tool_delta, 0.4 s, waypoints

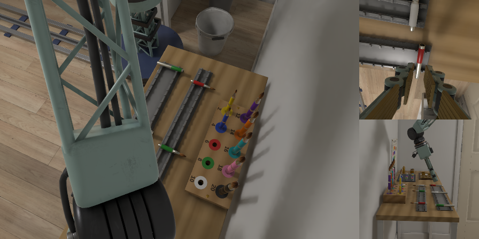R -193 553 46, -39 91 16, -38 0 -93, 22. Camera 1427, -1 92 39, 100 1 0

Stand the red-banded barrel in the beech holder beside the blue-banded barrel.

R513499531500500500500
